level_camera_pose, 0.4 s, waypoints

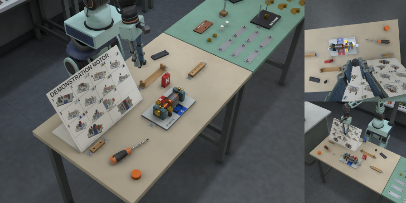R -54 962 1206, 15 99 -7, -48 1 -88, 23. Base. Camera 1301, 0 71 71, 100 0 0
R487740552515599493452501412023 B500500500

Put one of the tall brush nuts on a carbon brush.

R513762551515599493457500410000
